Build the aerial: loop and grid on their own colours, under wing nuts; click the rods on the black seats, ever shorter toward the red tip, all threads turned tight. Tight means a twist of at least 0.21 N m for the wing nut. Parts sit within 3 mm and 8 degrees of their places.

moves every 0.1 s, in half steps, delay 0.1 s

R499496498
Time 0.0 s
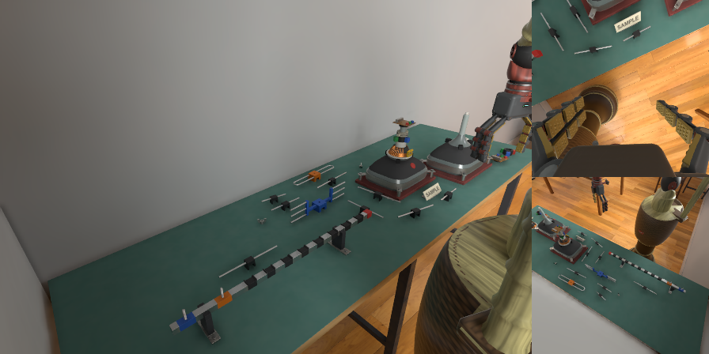C527 R663599455500600499597501526132e634453389

B502498500
B507491500
B514483500
B522475500
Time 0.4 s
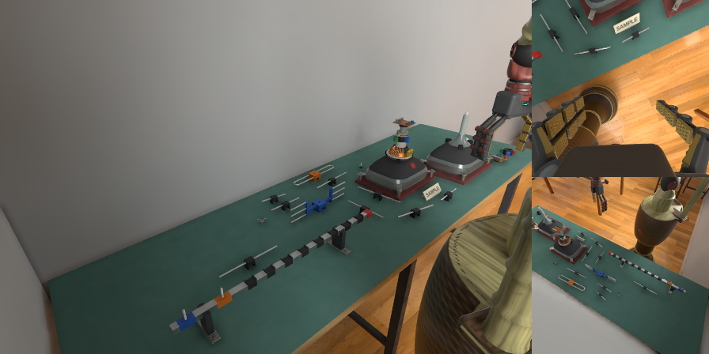C527 R665598458500600499597500526132e637453393

B528468500
B532462500
B535458500
B538456499
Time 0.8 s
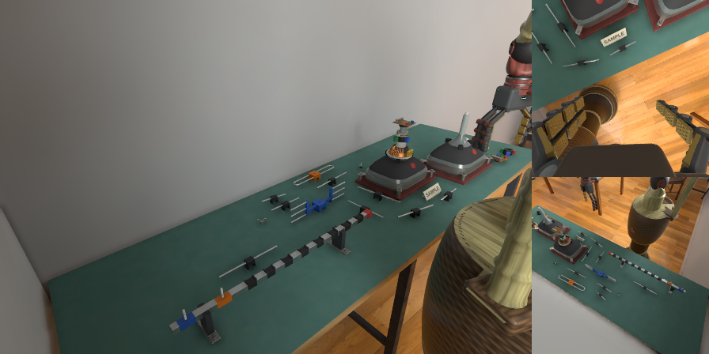C527 R677599477500600499596501526132e649453411

B539455499
B538456500
B535458500
B532462500
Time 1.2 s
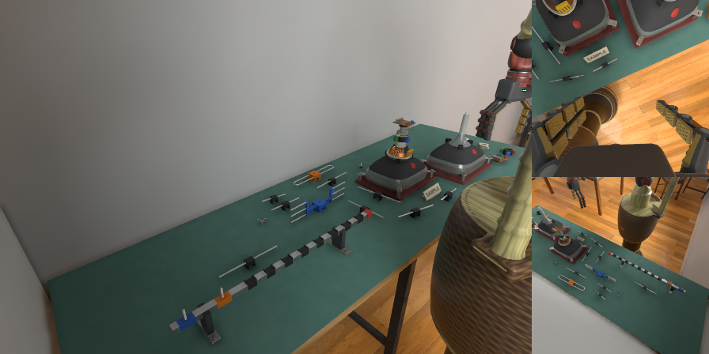C527 R692599498499600499597501526132e663453431

B528468500
B522475500
B514483500
B507491500
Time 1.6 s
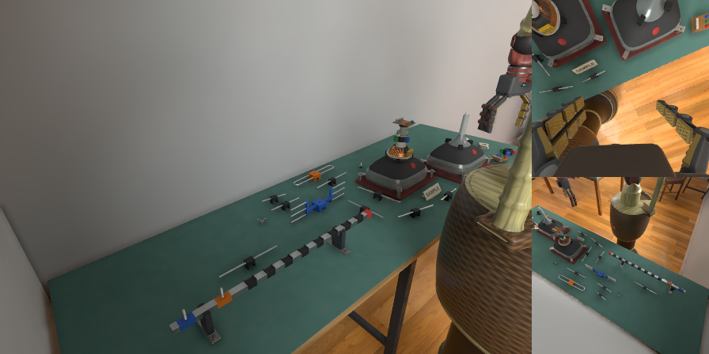C527 R700599510499600499597501526132e671452443

hold
hold
hold
hold
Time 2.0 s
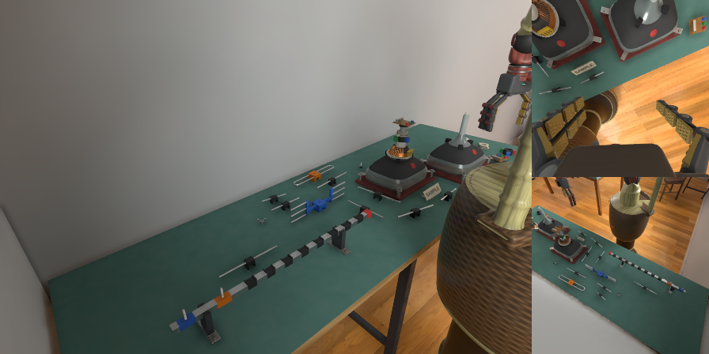C527 R700598510500600499597501526132e672453444

R500498502500500500460
R494488501500502500460
R481472502500504500460
R459450509500508500500
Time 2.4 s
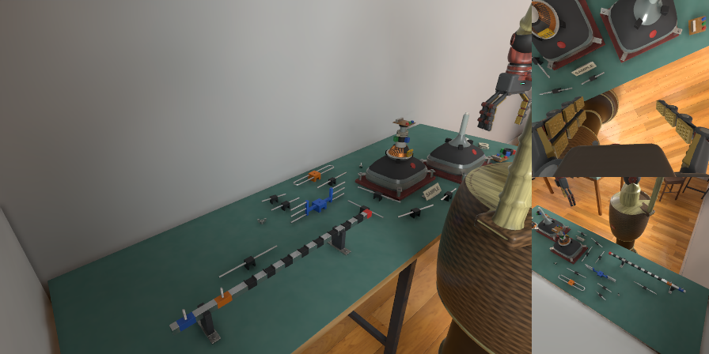C527 R699596511500600499597501525132e671452443

R437434516500512500500
R418438524500516500460
R406454531500520502460
R399476534500522502460
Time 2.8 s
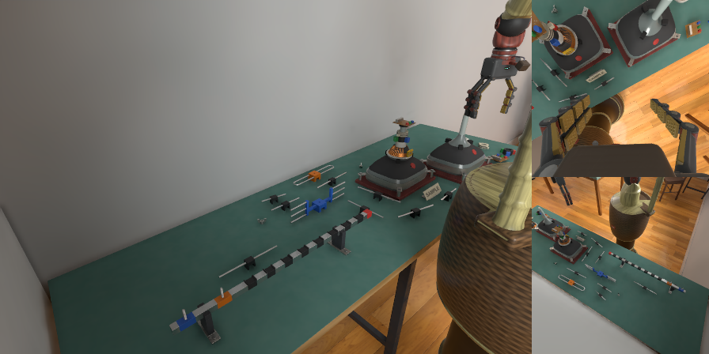C527 R682584516500600499599500513106e662447439

R397490535500522502460
R393496534500522502460
R394498532501522502466
R394498532501522502500
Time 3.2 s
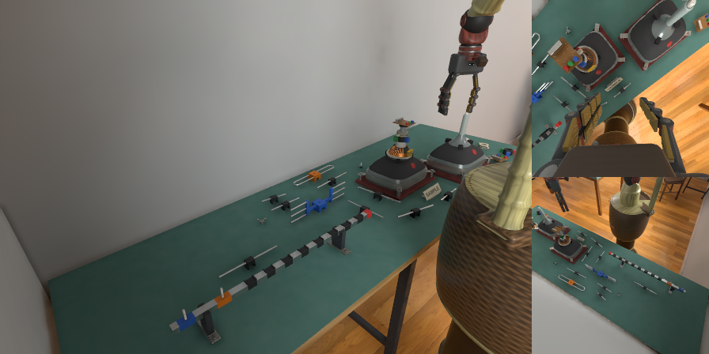C527 R660583524500600499600500496069e654448443

R394498532501522502500
R394498532501522502500
R395498535501524502500
R395500535501524502500
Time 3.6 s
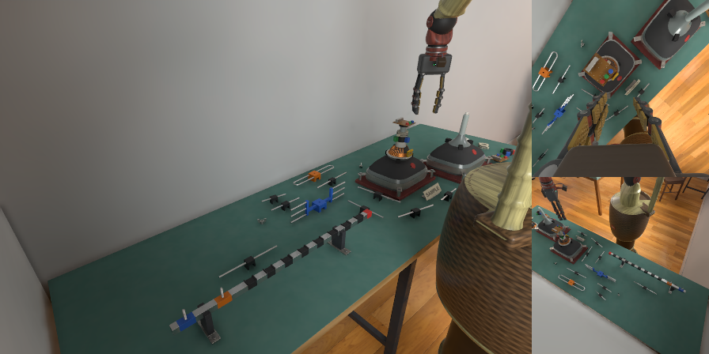C527 R637583532501600499598499478054e645450448

R396504533500522502500
R398516533501522502500
R402530532501522502500
R406544531501520502500
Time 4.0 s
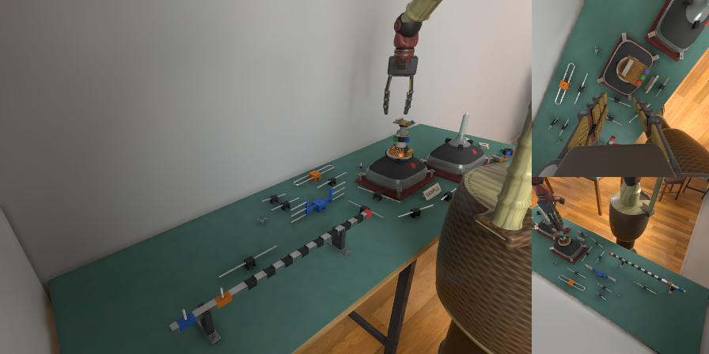C527 R614587539501600499593499462054e635456456

R411554530501518502500
R411558528501518502500
R413558529501520502500
R413558529501520502500
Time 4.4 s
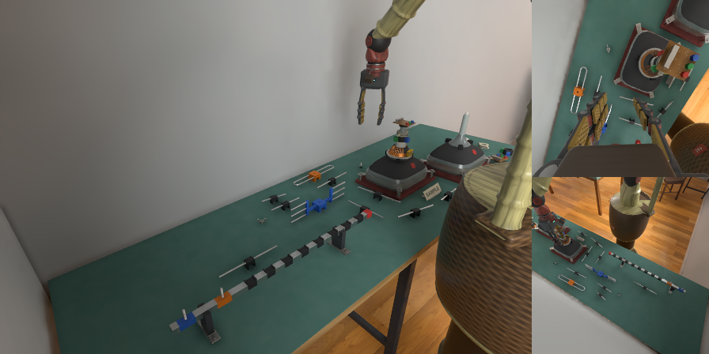C527 R594600546501600499586499449054e624467466

R415558529501520502500
R415558529501520502500
R413558529501518502500
R413558527501518502500
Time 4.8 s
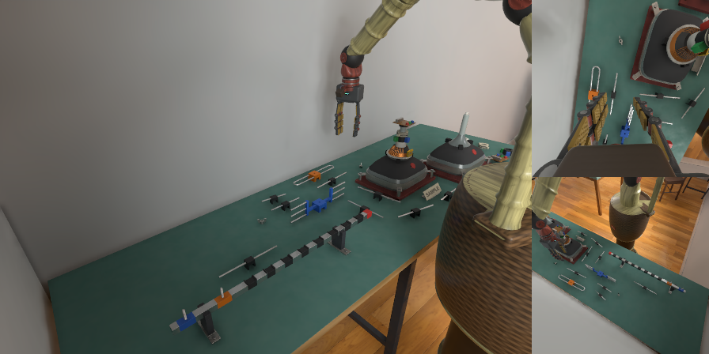C527 R574613552501600499578499437054e612482475

R415558529501520502500
R415560529501520502500
R420564526501518502500
R437566522503514503500
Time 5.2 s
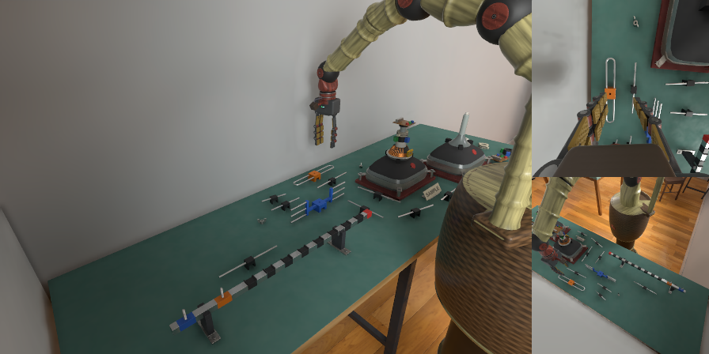C527 R555626559501600499568498426054e600500482

R457568515503510503500
R480566508
R496566501
R502560499
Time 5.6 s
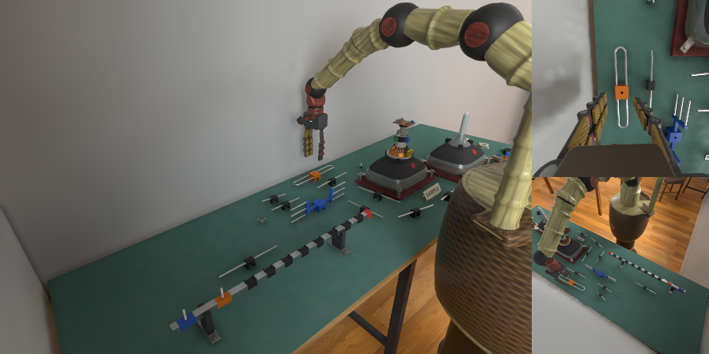C527 R549641561500600500564500423054e595514485

R505550497
R504530499
R502512499
R502500499
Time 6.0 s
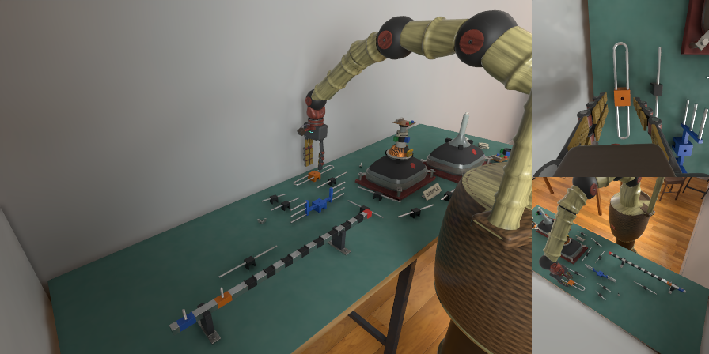C527 R549649561500600500564500423054e595519486

hold
hold
hold
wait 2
R505494497
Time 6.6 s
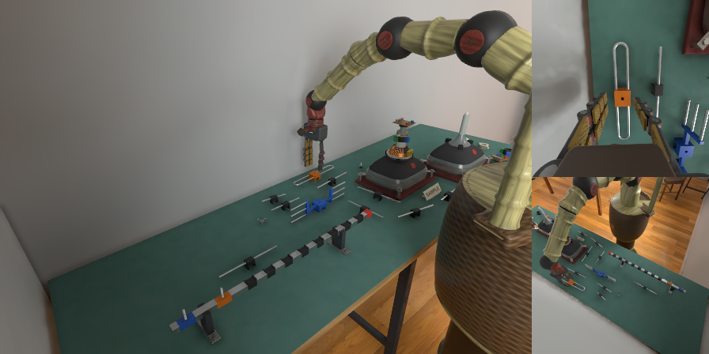C527 R549649561500600500564500423054e595520486

R505492497
hold
hold
hold
R502506492
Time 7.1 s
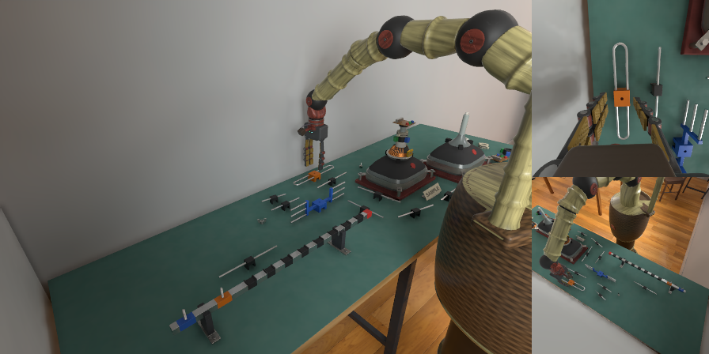C527 R549649561500600500564500423054e595519486

R501518488
R502530490
R502536499500500500476
R502530499
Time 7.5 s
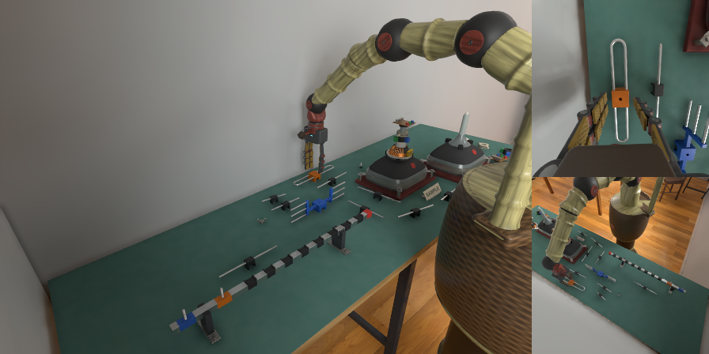C527 R549654560500600500564500423054e594524486

R502516499
hold
hold
hold
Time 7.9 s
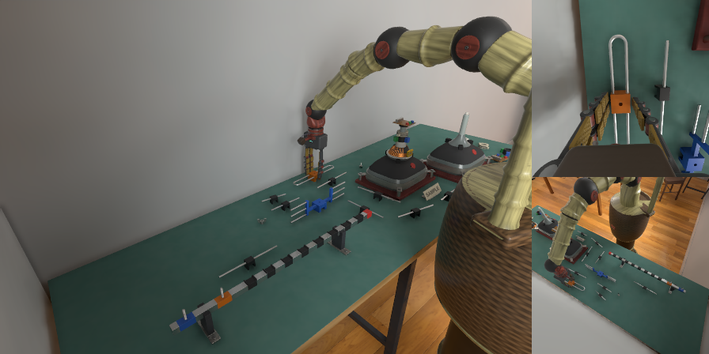C527 R549658560500600500564500423039e594525487

hold
hold
hold
hold
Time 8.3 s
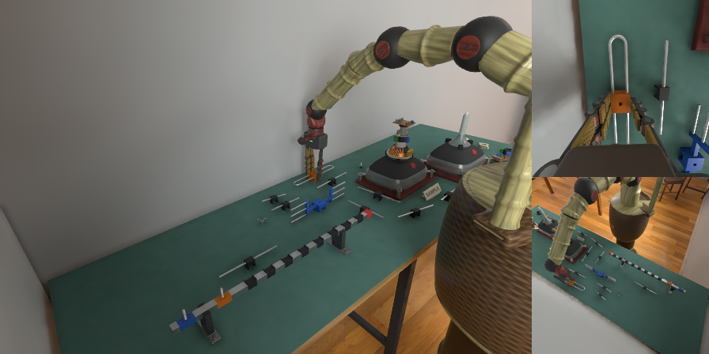C527 R549658560500600500564500423037e594526487

R503486497
R501472496
R495442486500498500500
R490420471500494500500
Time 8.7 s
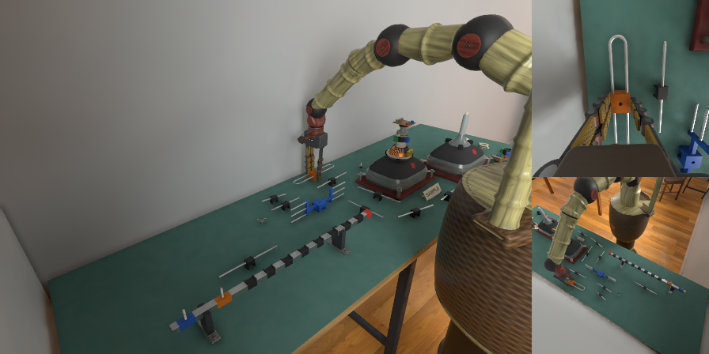C527 R549655559500600500564500424037e594520485

R483408453500488500500
R476410435498484500500
R471418425498482500500
R465424422498482500500
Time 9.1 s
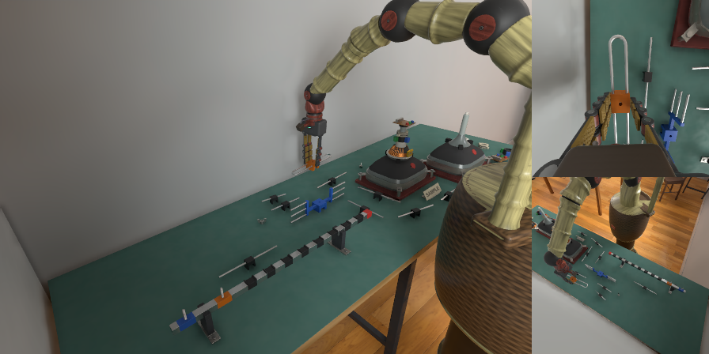C527 R544636548499600501572501430037e593500476

R463440413499480498500
R461454406499476498500
R460474400498476500500
R456488399498476501500
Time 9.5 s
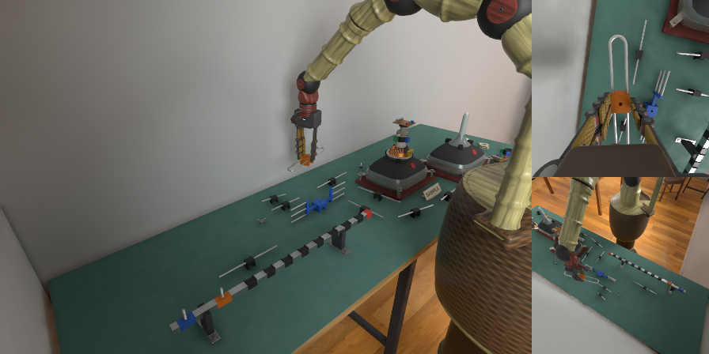C527 R535625529500600501582501443037e589488464

R457496397498474500500
R457498397498474500500
R457496397498476500500
R457496397498476501500
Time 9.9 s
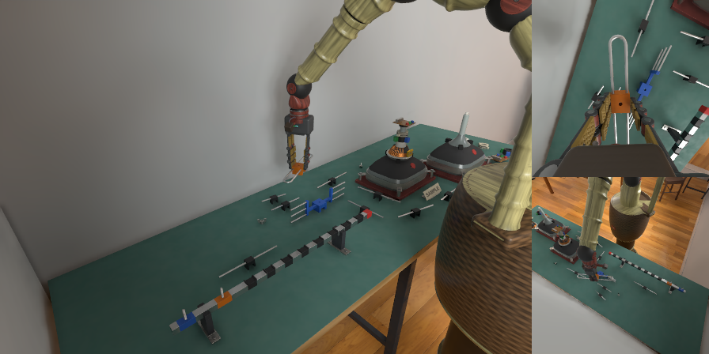C527 R525625507500600500591500459037e583483452

R457494397500474502500
R457496397500474500500
R457496397498476500500
R457496397498476501500
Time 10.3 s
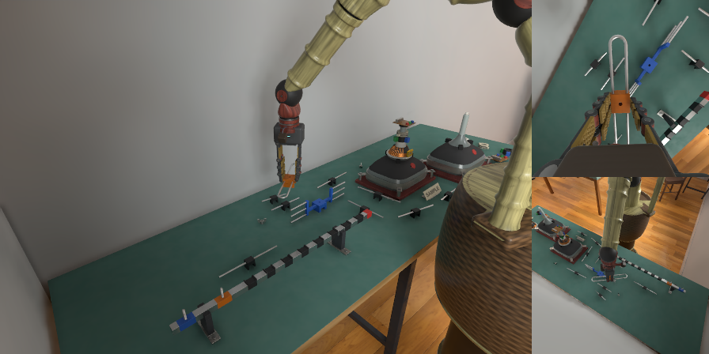C527 R515624484500600501598500478037e578480441

R458496400498476501500
R458496400500474500500
R457496397500474500500
R457496397498476501500
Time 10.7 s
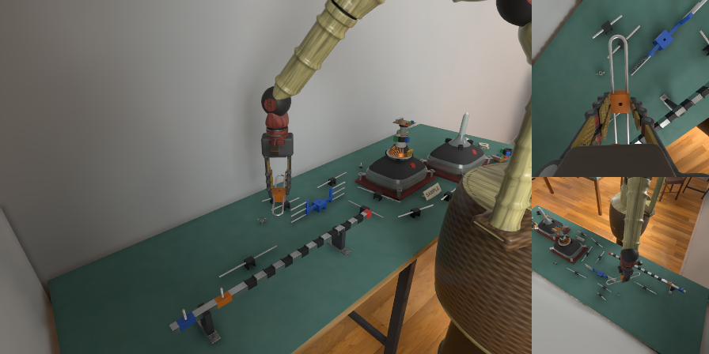C527 R506624462501600501600499497037e572479429

R457496397498476501500
R456496399498476501500
R456494399500474502500
R456494399500474502500
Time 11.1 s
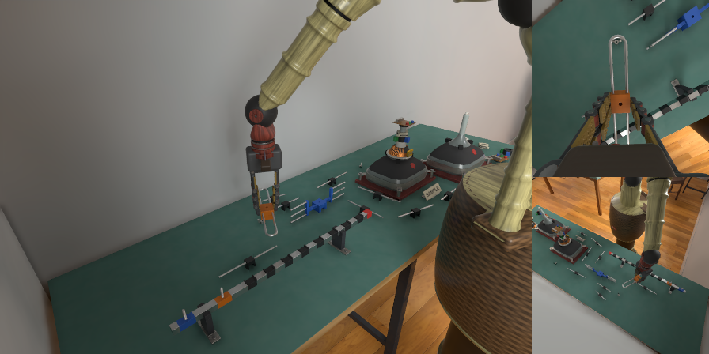C527 R496625440500600500599500516037e567480417

R457494397498476500500
R457496397498476500500
R457498397500476502500
R459496398500476502500
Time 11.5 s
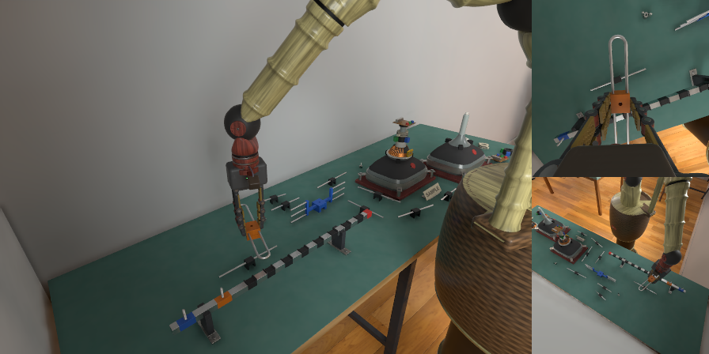C527 R486624417501600500594499534037e562483405

R458494400498474501500
R458496402498474501500
R461502404500476500500
R465506414500480500500
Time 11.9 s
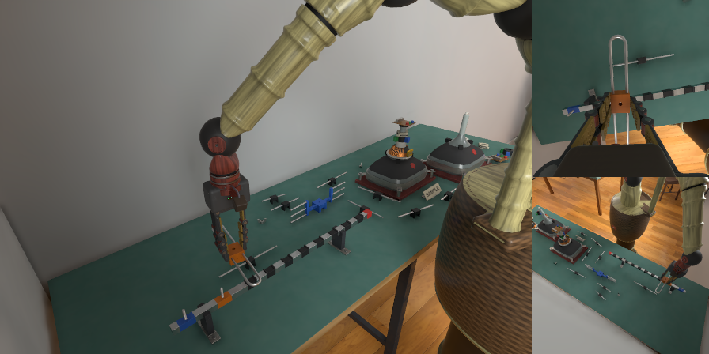C527 R476625395500600500586500552037e557489393

R476512439500486502500
R488518464498492501500
R495514485498496501500
R500506498
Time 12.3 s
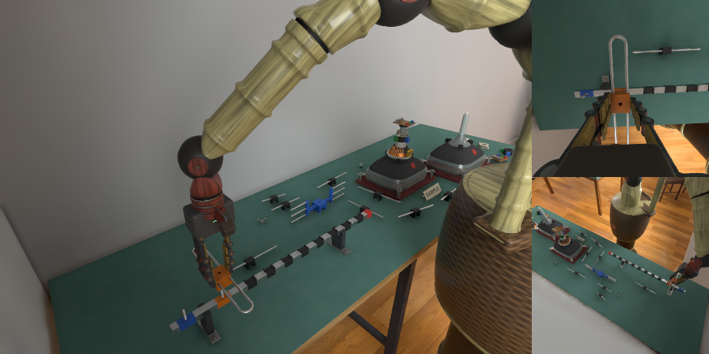C527 R471629383501600500580499560037e554494389

hold
hold
hold
R504512501
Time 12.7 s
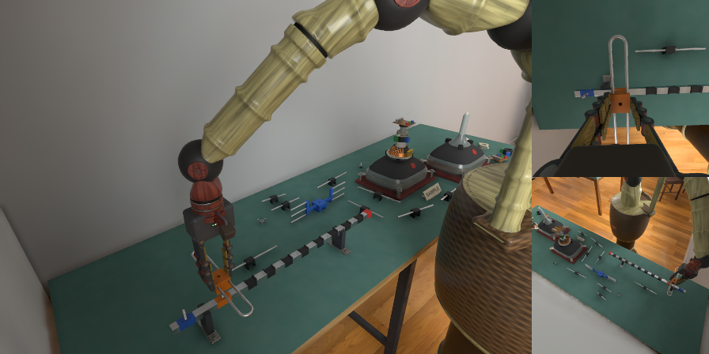C527 R471629383500600500580500560037e554494389

R505524505
R505526505500498500500
R501516502
R502512499
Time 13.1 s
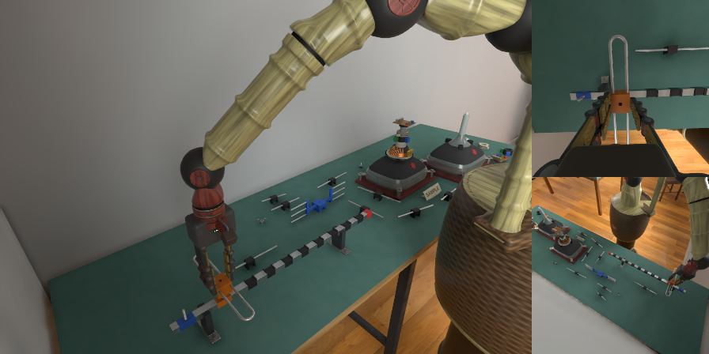C527 R471634384500600499580500561037e552497389

R504510499
R504512499
R502512499
R502512499
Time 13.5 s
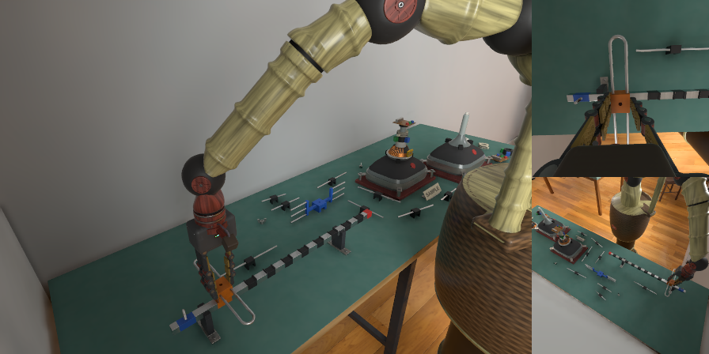C527 R471638384500600500580500561037e551500389

R502512499
R504512499
R504512499
R502510499
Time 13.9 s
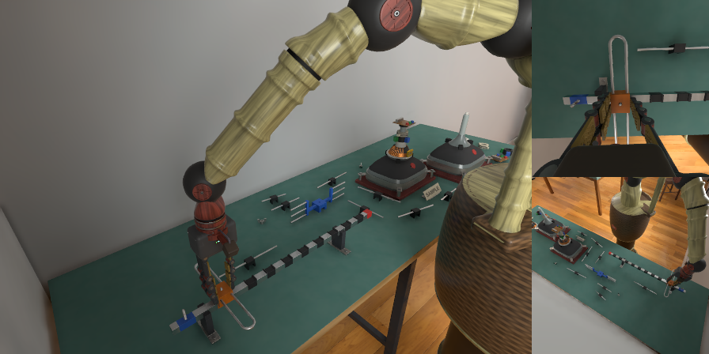C527 R471641384500600500580500561037e551502389

R502510499
hold
R502502499
hold
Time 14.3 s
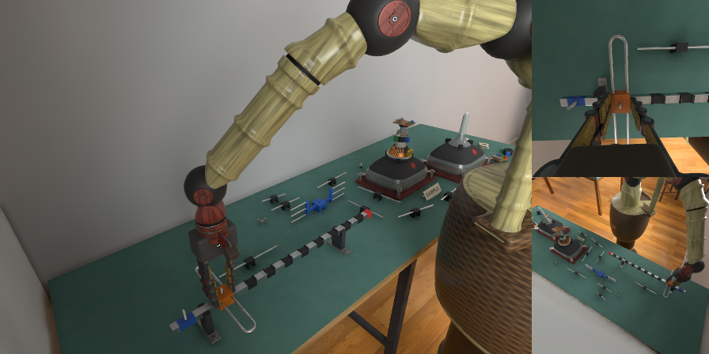C527 R471643384500600500580500561037e550503389

hold
R502500499500500500517
hold
R502498499
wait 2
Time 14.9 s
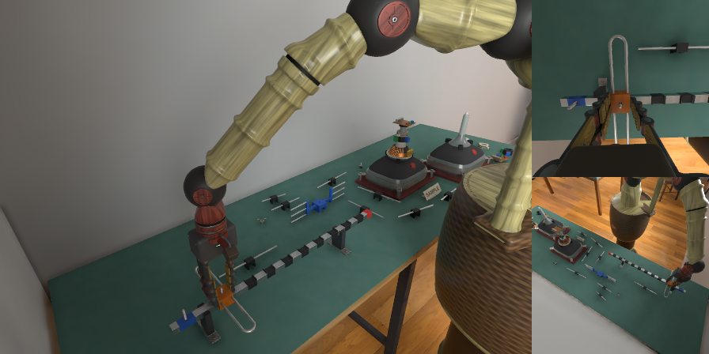C527 R471643384500600500580500561039e550503389

hold
hold
hold
hold
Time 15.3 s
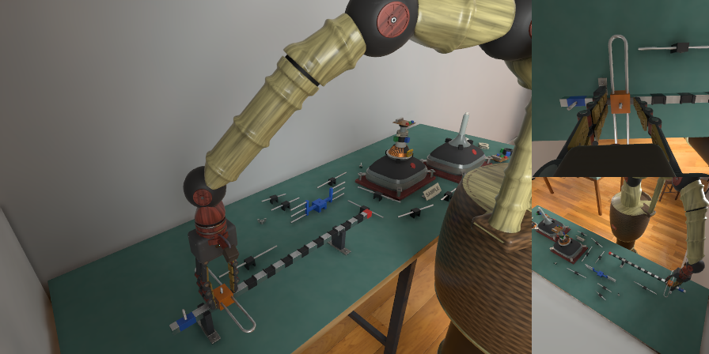C527 R471643384500600500580500561054e550503389

hold
R502486499
R504474501
R508450508500504502500
R518432521500508500500
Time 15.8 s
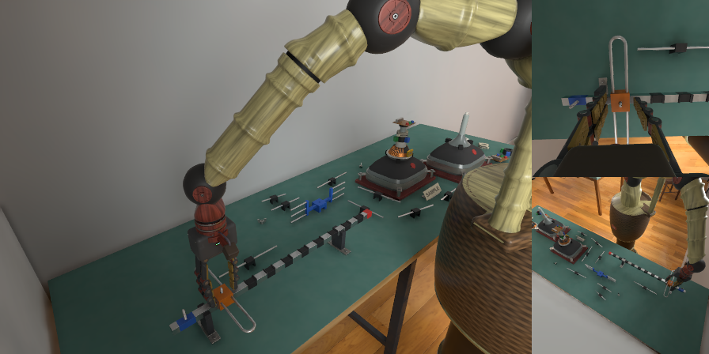C527 R471640385500600500580500560054e552499390

R531434542500516500500
R546454564500526500500
R555478579500532498500
R558492586500532498500
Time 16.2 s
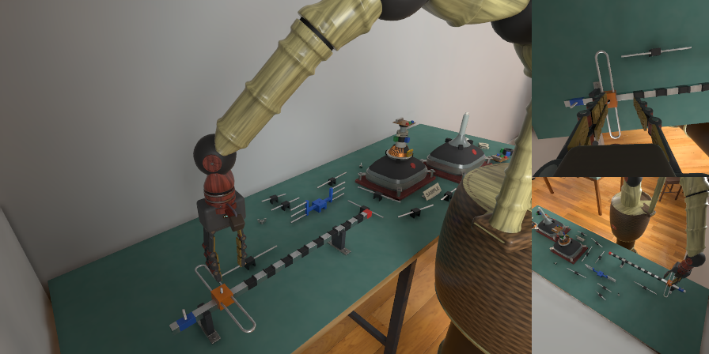C527 R478628396499600499588501547054e559487397

R559498588500534498500
R559496588500534500500
R561496589502534500500
R561496589502534499500
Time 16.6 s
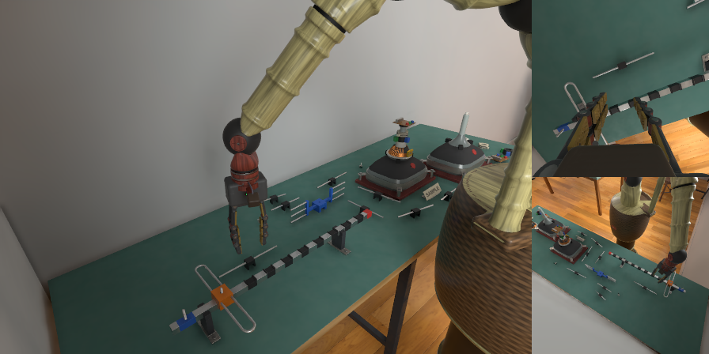C527 R491628416499600499597501523054e565481408

R561496589500534498500
R561496589500534498500
R561496589502534499500
R561498589502534499500
